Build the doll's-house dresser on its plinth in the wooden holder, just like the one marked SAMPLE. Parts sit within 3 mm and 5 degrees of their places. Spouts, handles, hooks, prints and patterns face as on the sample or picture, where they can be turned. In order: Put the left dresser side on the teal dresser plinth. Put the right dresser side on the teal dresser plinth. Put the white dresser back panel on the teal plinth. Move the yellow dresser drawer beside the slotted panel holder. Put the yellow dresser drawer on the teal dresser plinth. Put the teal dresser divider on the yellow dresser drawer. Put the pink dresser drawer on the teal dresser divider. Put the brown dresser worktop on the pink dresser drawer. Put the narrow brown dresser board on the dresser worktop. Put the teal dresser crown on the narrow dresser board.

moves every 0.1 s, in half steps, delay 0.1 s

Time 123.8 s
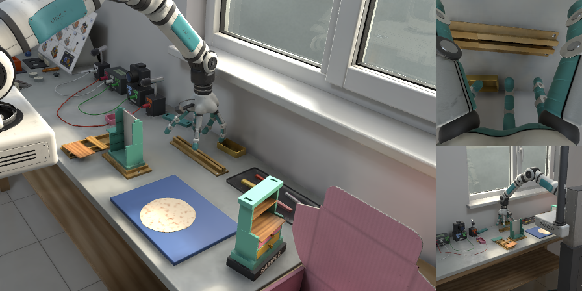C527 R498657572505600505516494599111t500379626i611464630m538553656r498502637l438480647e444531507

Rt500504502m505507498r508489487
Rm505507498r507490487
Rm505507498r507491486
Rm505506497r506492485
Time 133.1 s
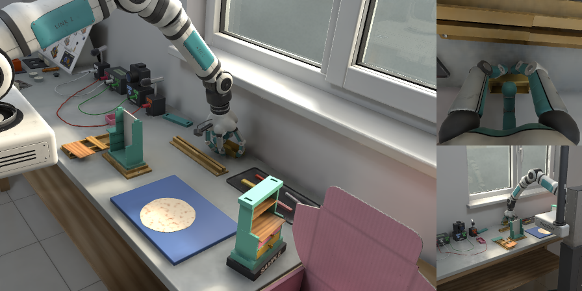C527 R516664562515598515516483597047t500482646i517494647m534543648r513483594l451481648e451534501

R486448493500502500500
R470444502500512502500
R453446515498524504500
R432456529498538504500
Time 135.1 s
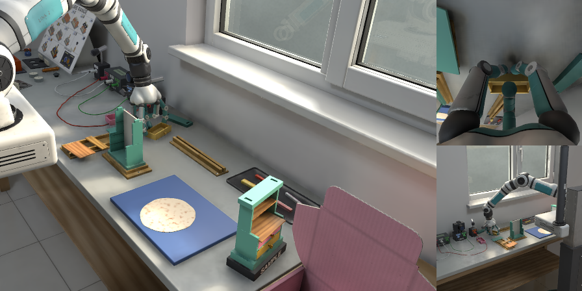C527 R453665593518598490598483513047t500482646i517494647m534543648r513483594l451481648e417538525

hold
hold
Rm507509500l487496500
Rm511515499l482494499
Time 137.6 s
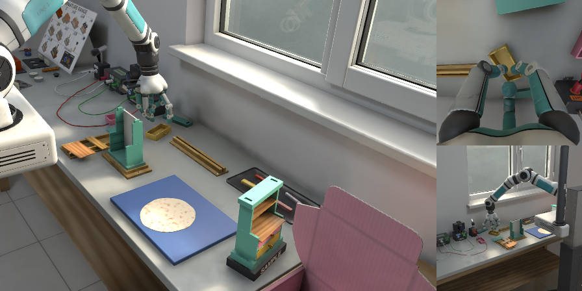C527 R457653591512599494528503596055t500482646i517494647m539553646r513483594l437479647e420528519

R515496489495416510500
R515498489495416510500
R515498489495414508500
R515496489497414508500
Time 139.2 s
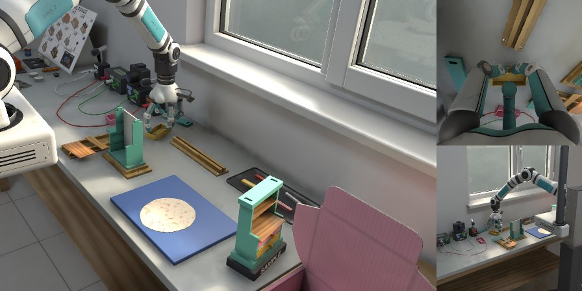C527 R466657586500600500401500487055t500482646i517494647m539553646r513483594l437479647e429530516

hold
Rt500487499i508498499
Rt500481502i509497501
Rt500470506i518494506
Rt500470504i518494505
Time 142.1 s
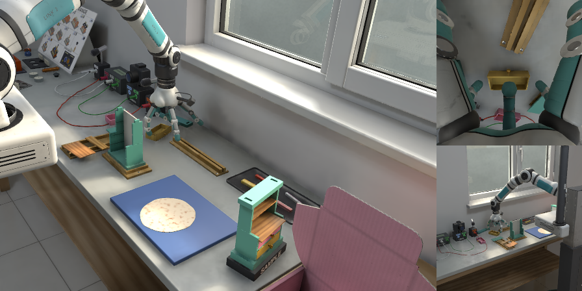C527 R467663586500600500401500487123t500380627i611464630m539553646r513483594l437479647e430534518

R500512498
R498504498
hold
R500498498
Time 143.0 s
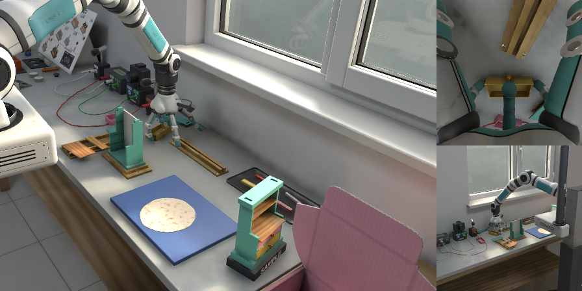C527 R467666586500600500401500488117t500380627i611464630m534547646r513483594l445482647e430535518

Rm491489500l515506499
hold
hold
Rl512508498
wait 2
R498488496
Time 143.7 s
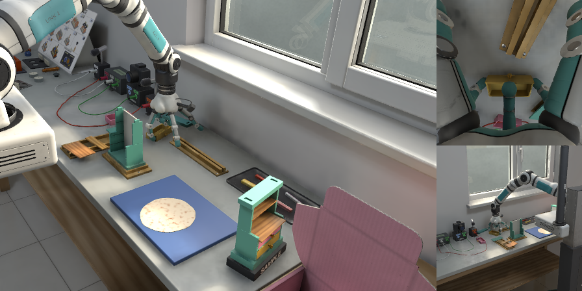C527 R467666586500600500401500488115t500380627i611464630m534543648r513483594l450482648e430535518

R496474498502502500500
R486452501502512500500
R472434502500524500500
R456418505500540500500
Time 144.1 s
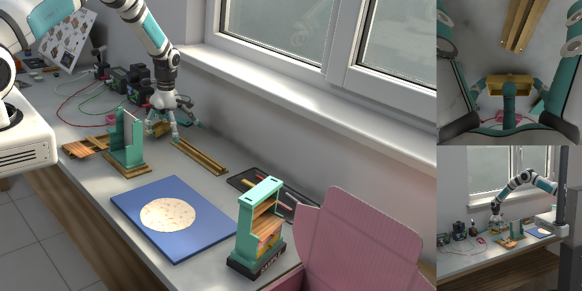C527 R465660586500600500400500492115t500380627i611464630m534543648r513483594l450482648e429531517

R441406508500554500500
R431402509500562500500
R427404507500566502500
R426412497500568502500
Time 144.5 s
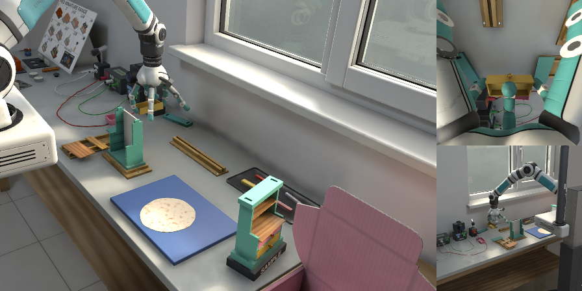C527 R453641588501600501405501530115t500380627i611464630m534543648r513483594l450482648e420517512

R427426483500570502500
R429448457500570502500
R429466433498568502500
R430482415498568502500
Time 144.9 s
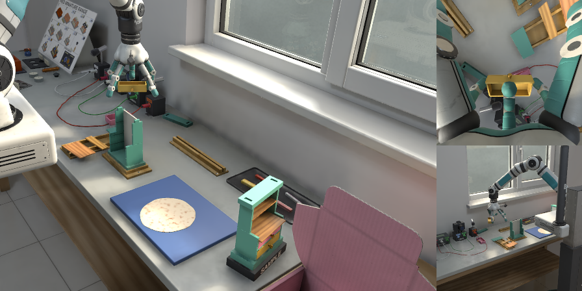C527 R437625584500600501433500574115t500380627i611464630m534543648r513483594l450482648e411504504

R431494403500568500500
R431498397500570500500
R433500397500568502500
R443508402500562502500
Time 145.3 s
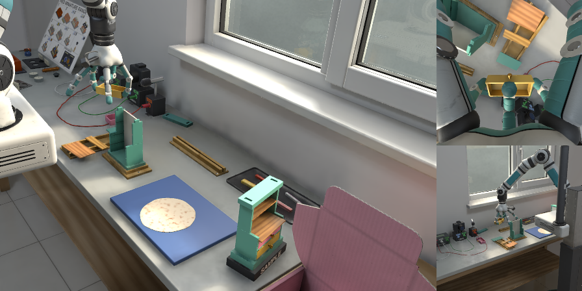C527 R421623564501600501480500598115t500380627i611464630m534543648r513483594l450482648e402492490

R457520405498552502500
R480540410498538502500
R502560418500524500500
R523576425500512500500
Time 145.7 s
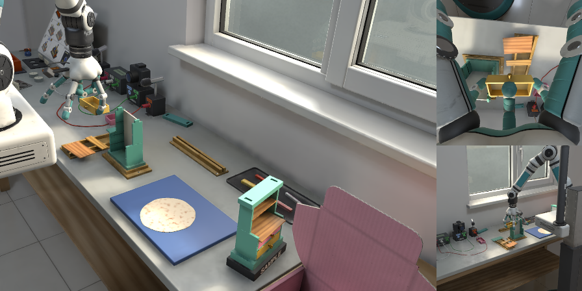C527 R411628543500600500519500598115t500380627i611464630m534543648r513483594l450482648e399486480

R537584430
R541584437
R538578447
R533562464
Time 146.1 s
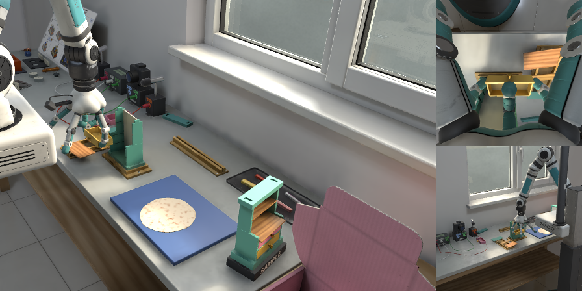C527 R418647528500600500525500597115t500380627i611464630m534543648r513483594l450482648e405491488

R529544482
R520524495
R512512503
hold
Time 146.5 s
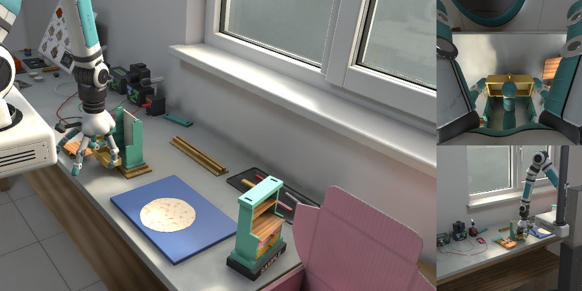C527 R424658523500600500525500597115t500380627i611464630m534543648r513483594l450482648e413497495

hold
hold
hold
R502498500
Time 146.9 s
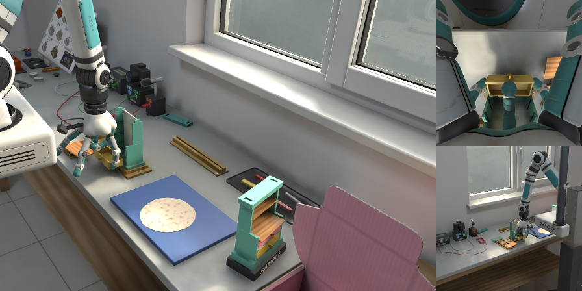C527 R425658524500600500525500597115t500380627i611464630m534543648r513483594l450482648e413498496

R504498502
R506498502
R508498503
R508498503
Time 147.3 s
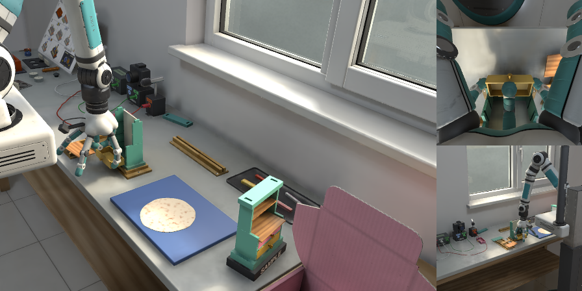C527 R426658525500600500525500597115t500380627i611464630m534543648r513483594l450482648e414498496

R506498502
R504498502502500500500
R504498500
hold
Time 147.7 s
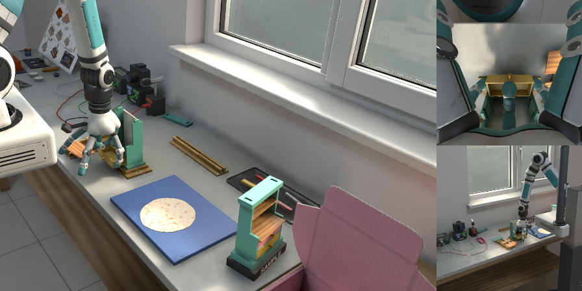C527 R427658526500600501525499597115t500380627i611464630m534543648r513483594l450482648e414499496

hold
hold
R504500502
R508500507
R513500509
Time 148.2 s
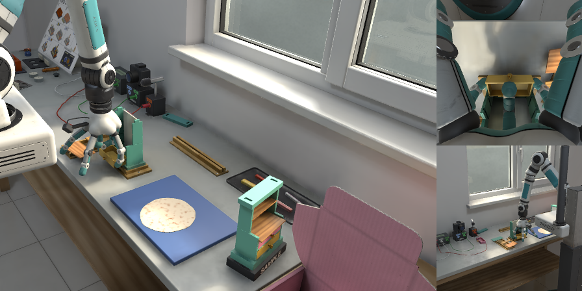C527 R428658526500600501525499597115t500380627i611464630m534543648r513483594l450482648e415499496

R517502511
R515502509
R510500507
R504500502
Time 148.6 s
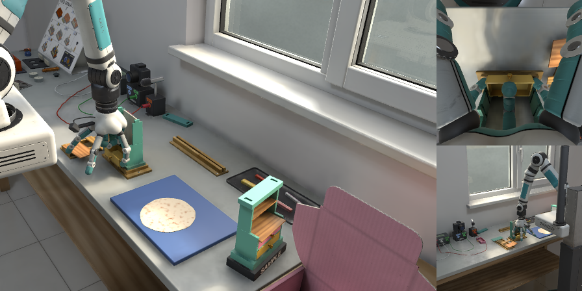C527 R432659529500600501525499597115t500380627i611464630m534543648r513483594l450482648e417500497

hold
hold
Rm507510500l488496500
Rm511515499l482494499
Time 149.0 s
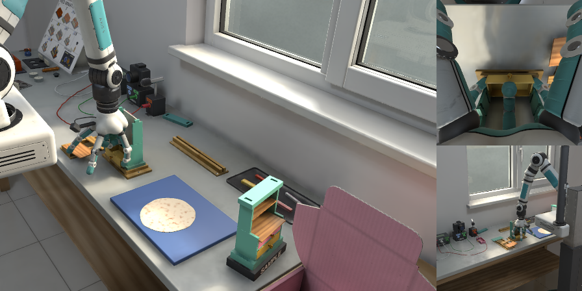C527 R432659529500600501525499597116t500380627i611464630m535544648r513483594l449482648e417501497

Rm511515499l482494499
Rm506510498l487496498
Rm500502499l497500499
Rm497499500l501502500
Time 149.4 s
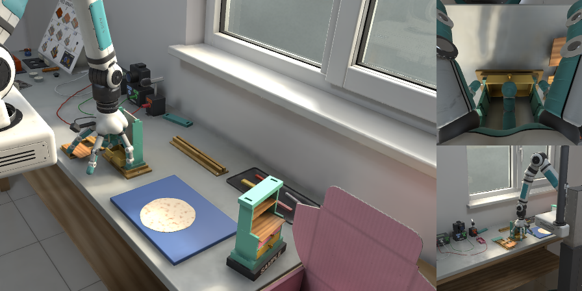C527 R432659529500600501525499597128t500380627i611464630m545558647r513483594l431476647e417501497

Rm497498500
Rl502501500
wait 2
R493498491
R485498485
R471498478500496500500
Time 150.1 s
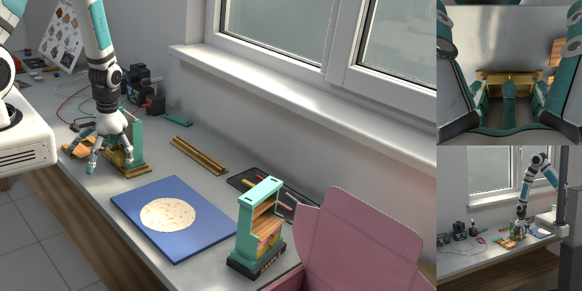C527 R431659529500600501525499597125t500380627i611464630m541556647r513483594l434478647e416500497

R460496475500490500500
R451496483500478500500
R448496496500464500500
R459496513498460500500
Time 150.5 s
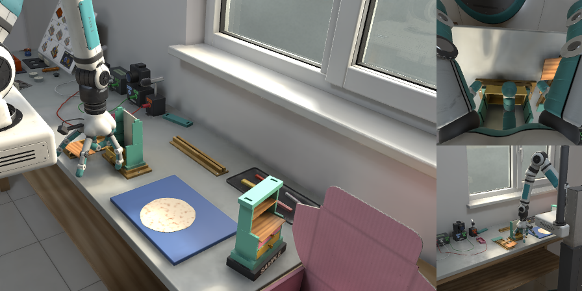C527 R423659525500600501516499599125t500380627i611464630m541556647r513483594l434478647e412499497

R472496522498464500500
R492498524500478502500
R509498519
R515498513500498500500
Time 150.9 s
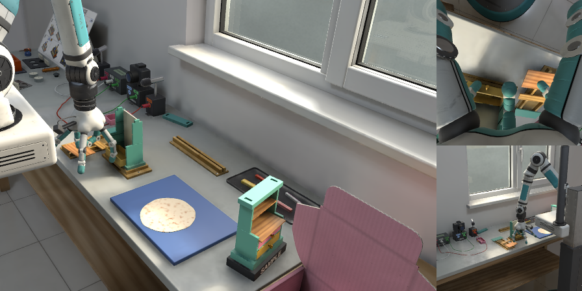C527 R417658529500600500491500600125t500380627i611464630m541556647r513483594l434478647e408499499

R513498511
R510500507
R506498502
hold
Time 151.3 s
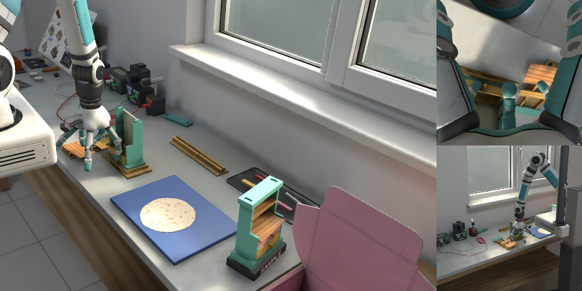C527 R420659532500600500489500599125t500380627i611464630m541556647r513483594l434478647e409500500

R500498498
hold
hold
R494496494
R487492491
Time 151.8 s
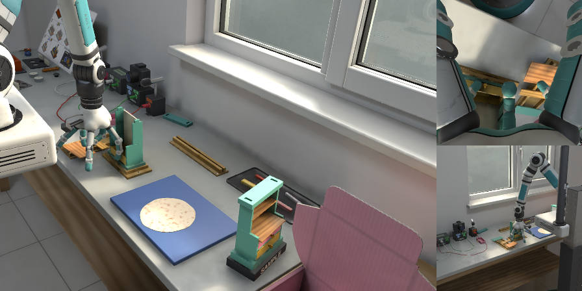C527 R420658532500600500490500599125t500380627i611464630m541556647r513483594l434478647e409500500

R476480492500504500500
R464466499500506502500
R455452515500508504500
R452444531498510504500
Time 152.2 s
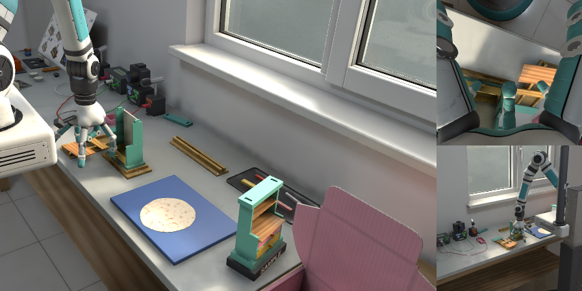C527 R415654532500600500492500600125t500380627i611464630m541556647r513483594l434478647e405497496

R460446553496512504500
R473456572496514504500
R492474592496516504500
R507490601498516504500
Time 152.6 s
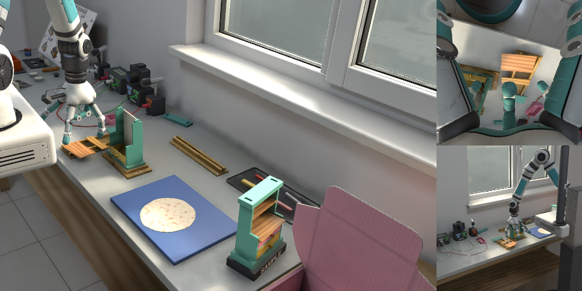C527 R406643546497600497503503600125t500380627i611464630m541556647r513483594l434478647e399495495

R523506598498516504500
R536520585496516504500
R548536565498514504500
R553548548498512502500
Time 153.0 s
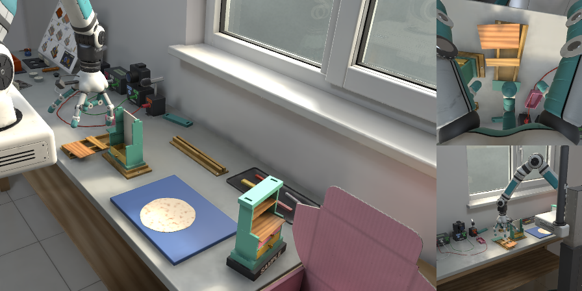C527 R410644565494600494514507599125t500380627i611464630m541556647r513483594l434478647e402503505

R546550529500510502500
R535544514500506500500
R520530503
R506518498
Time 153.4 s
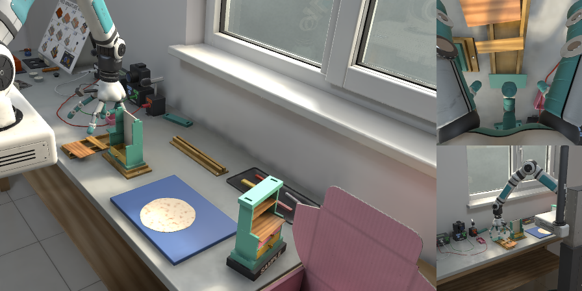C527 R420655573492599493521509597125t500380627i611464630m541556647r513483594l434478647e409514514

R500508498502502500500
hold
R500498498500500500500
hold
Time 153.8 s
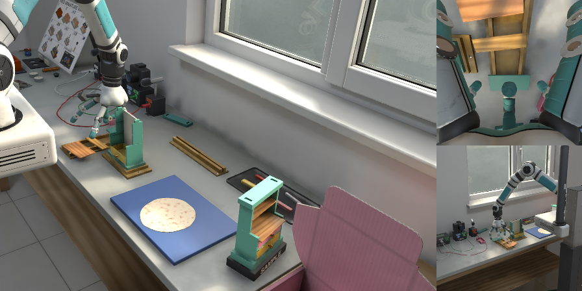C527 R421658573492599493522509597125t500380627i611464630m541556647r513483594l434478647e410516515

hold
R500504498
R500512498
R500520498
R498522496
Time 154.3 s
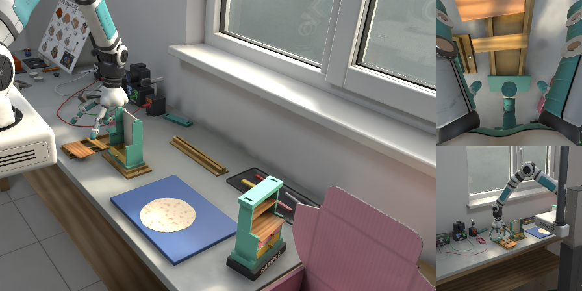C527 R421660573492599493522509597125t500380627i611464630m541556647r513483594l434478647e410517516

R498518496
R500510498
hold
hold
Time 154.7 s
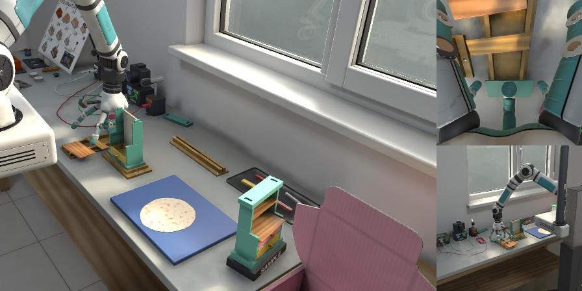C527 R421664573492599493522509597125t500380627i611464630m541556647r513483594l434478647e411520518

hold
Rm489485500l518506500
hold
Rm489485500l517506500
Rm489487499l516506499
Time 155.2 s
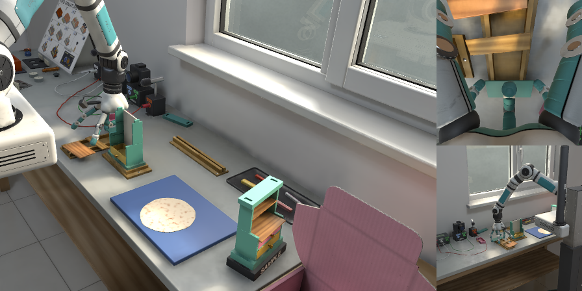C527 R421664573492599493522509597118t500380627i611464630m535547647r513483594l445481647e411520518

Rm487487498l517508498
hold
Rl515509497
hold
hold
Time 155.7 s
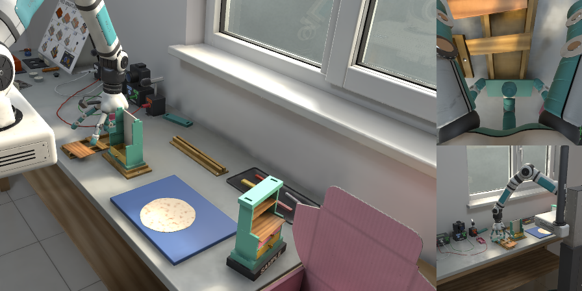C527 R421664573492599493522509597117t500380627i611464630m536545647r513483594l447480647e411520518

R498488496
R494476494
R485464481
R470456466
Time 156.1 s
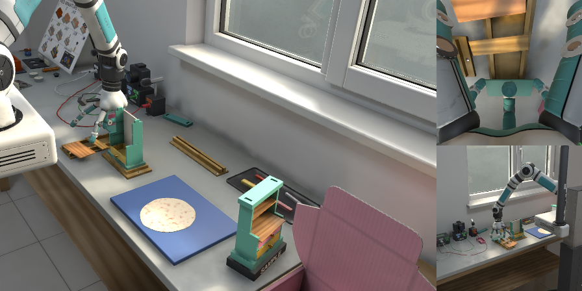C527 R420660571492599493522509597117t500380627i611464630m536545647r513483594l447480647e409516515

R452454446
R437458431
R429464421500502500500
R436470415
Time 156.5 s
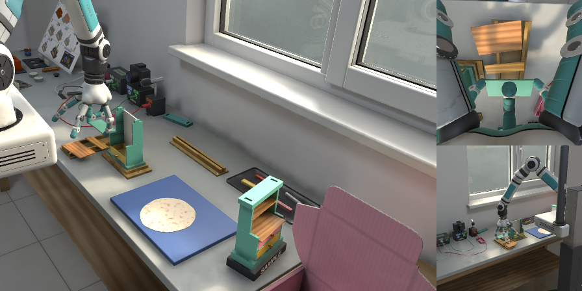C527 R409652560492599494522508597117t500380627i611464630m536545647r513483594l447480647e404507508

R464478411
R496488412
R534502412500502502500
R562512412
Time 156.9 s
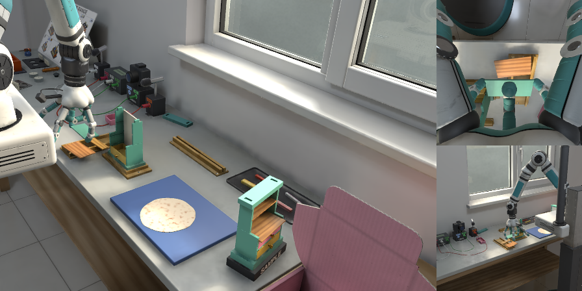C527 R404648541492600494523508597117t500380627i611464630m536545647r513483594l447480647e400497498

R574516421498502500500
R573518435
R561518454
R546516475
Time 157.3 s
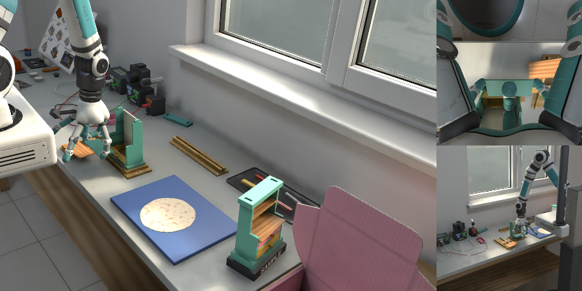C527 R420653524491599494524508597117t500380627i611464630m536545647r513483594l447480647e411496493

R529512492
R514508501
R506504502
hold
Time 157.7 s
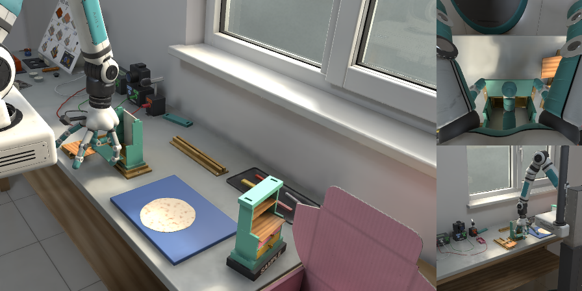C527 R425655523492599493524508597117t500380627i611464630m536545647r513483594l447480647e414497494

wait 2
R500498500
R502498502
R506498502
R508498503
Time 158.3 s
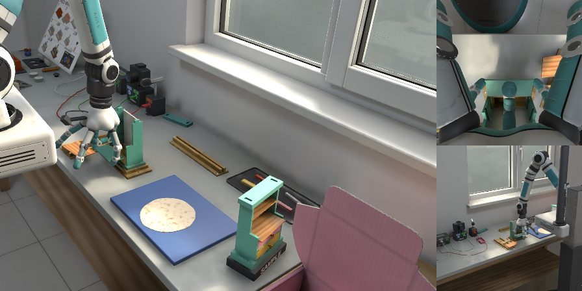C527 R425655524492599493524509597117t500380627i611464630m536545647r513483594l447480647e415498495

R508498505
R506498504
R504498502
R504498500
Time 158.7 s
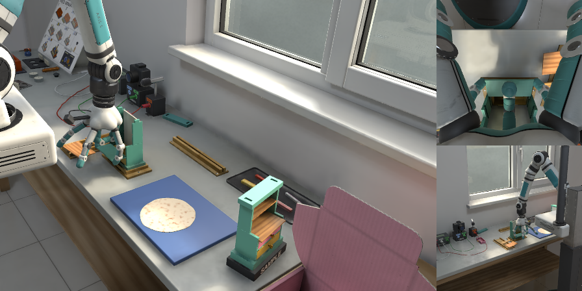C527 R427655525492599493524509597117t500380627i611464630m536545647r513483594l447480647e415498495

hold
hold
hold
R502498500
R506498502
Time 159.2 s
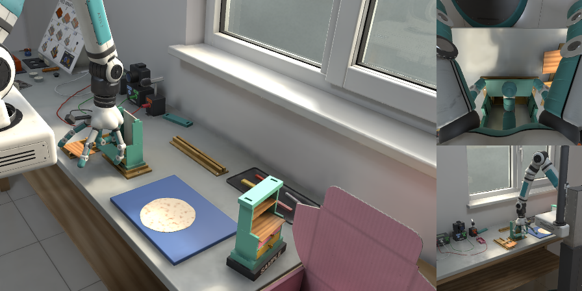C527 R427655526492599493524509597117t500380627i611464630m536545647r513483594l447480647e415498495

R510498507
R513500509
R515500509
R515500509500502500500
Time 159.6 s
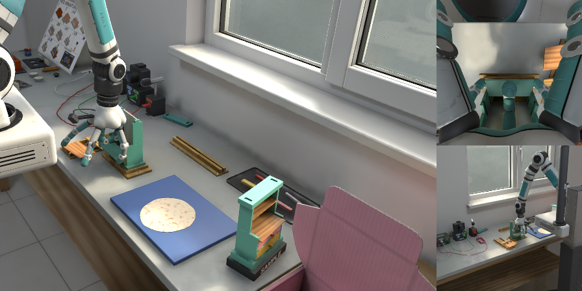C527 R429655527492599493524508597117t500380627i611464630m536545647r513483594l447480647e416499495

R512500507
R506498504
hold
R500498498
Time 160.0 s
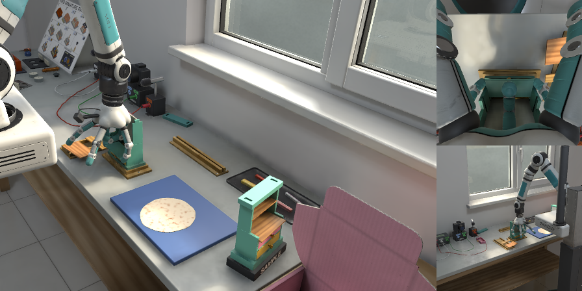C527 R432655529492599493525509596117t500380627i611464630m536545647r513483594l447480647e418500496

hold
hold
Rt500516513i496501504m505506500l491497500
Rt500520516i486504510m508511500l484495499
